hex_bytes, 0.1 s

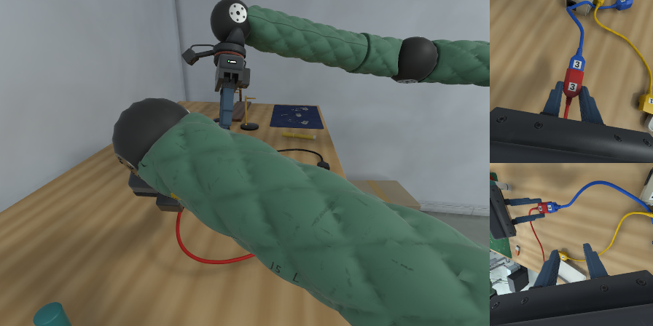R -43 170 528, -7 90 -43, -19 41 89, 40. L -115 267 383, -10 79 61, 99 10 3, 27. Camera 351, 0 46 89, 100 1 0

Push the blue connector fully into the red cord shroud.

8097F77F57967EB7F6A317897B784A77979C868FFF
